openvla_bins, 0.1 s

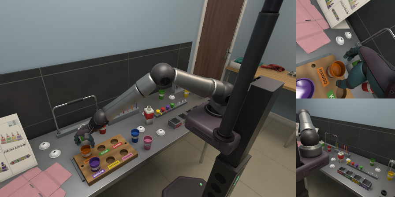R -341 250 933, -5 84 55, -97 -18 19, 69, tips 15 4 124, 24 89 126, 6 88 125, -10 41 63, -21 39 57. Base. Camera 828, 5 -85 -52

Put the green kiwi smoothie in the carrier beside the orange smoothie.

133 119 128 128 128 128 183 128 128 128 128 128 128 128 128 128 128 128 128 128 129 129 128 128 128
